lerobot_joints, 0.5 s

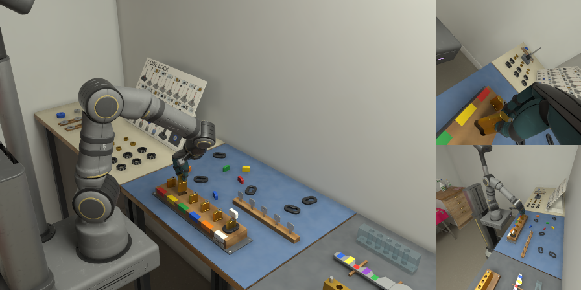R joints 40 2 29 125 41 66 -122, 364 48 102, 4 2 -100, 3 100 2, 7, tips 13 28 104, 18 46 105, 3 50 105. Torso joints 513. Base. Camera -308 -900 823, 58 67 -47, 76 -65 1
{"j1.pos": 39.9, "j2.pos": 1.8, "j3.pos": 28.7, "j4.pos": 124.6, "j5.pos": 41.3, "j6.pos": 65.6, "j7.pos": -121.6, "grip.pos": 9, "thumb_x.pos": 13.0, "thumb_y.pos": 27.8, "thumb_z.pos": 104.3, "index_x.pos": 17.5, "index_y.pos": 45.8, "index_z.pos": 105.3, "middle_x.pos": 3.4, "middle_y.pos": 49.6, "middle_z.pos": 105.4, "t1.pos": 512.8, "forward.pos": 0.0, "left.pos": 0.0, "turn_left.pos": 0.0}

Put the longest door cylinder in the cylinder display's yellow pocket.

{"j1.pos": 39.6, "j2.pos": 2.9, "j3.pos": 28.8, "j4.pos": 124.3, "j5.pos": 40.4, "j6.pos": 66.0, "j7.pos": -122.1, "grip.pos": 0, "thumb_x.pos": 13.4, "thumb_y.pos": 36.8, "thumb_z.pos": 101.3, "index_x.pos": 17.6, "index_y.pos": 39.3, "index_z.pos": 102.6, "middle_x.pos": 3.6, "middle_y.pos": 44.8, "middle_z.pos": 103.4, "t1.pos": 512.9, "forward.pos": 0.2, "left.pos": 0.2, "turn_left.pos": 0.0}
